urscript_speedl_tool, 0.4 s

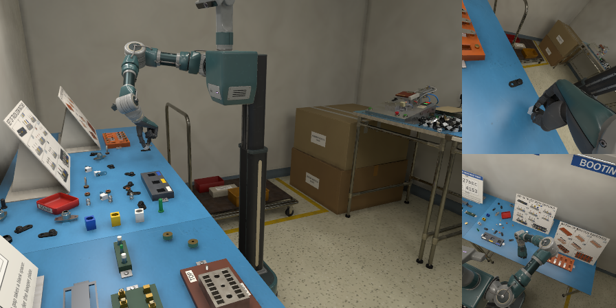R -375 430 1495, -1 100 -1, 54 1 84, 4, tips 15 32 124, 16 58 126, 7 44 68, -10 40 61, -21 40 54. Base. Camera 1389, 0 30 95, 100 -1 0

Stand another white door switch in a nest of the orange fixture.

speedl(in_tool([0.242, 0.103, -0.051, 0.01, 0.00, -0.62]), a=5)
rq_move(255)
set_thumb([0.000, 0.000, 0.000])
set_index([0.000, 0.000, 0.000])
set_middle([0.000, 0.000, -0.008])
set_ring([0.000, 0.003, -0.008])
set_little([-0.001, 0.003, -0.006])
set_base([0.000, 0.000, 0.000])
